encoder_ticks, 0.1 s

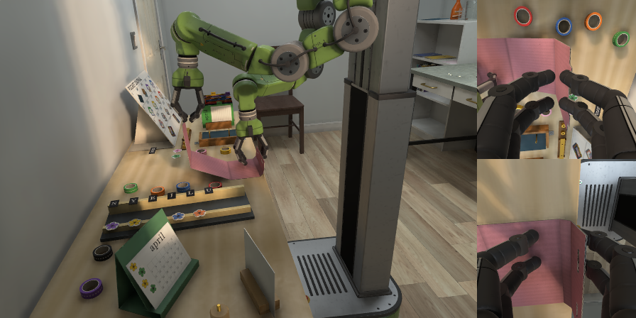R joints -35 -32 37 86 145 113 -3, 290 -41 17, -5 1 -100, -100 -1 5, 38, tips 18 -27 146, 18 27 147, -18 27 146, -18 -28 146. L joints -23 -13 67 61 124 139 -31, 486 38 213, 11 0 -99, 99 1 11, 4, tips 19 11 146, 18 -10 146, -18 -10 145, -18 11 146. Torso joints 770. Base. Camera 386 1067 503, -4 -92 -40, -100 7 -7
1649,1688,2469,3021,3693,3339,2016,38,18,-27,146,18,27,147,-18,27,146,-18,-28,146,1788,1896,2805,2742,3461,3631,1696,4,19,11,146,18,-10,146,-18,-10,145,-18,11,146,770,0,0,2048

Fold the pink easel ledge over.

1647,1693,2466,3014,3691,3338,2018,38,18,-28,147,18,26,146,-18,24,146,-18,-32,148,1779,1854,2848,2743,3432,3678,1672,0,19,8,146,18,-7,145,-18,-6,144,-18,7,145,770,0,0,2048
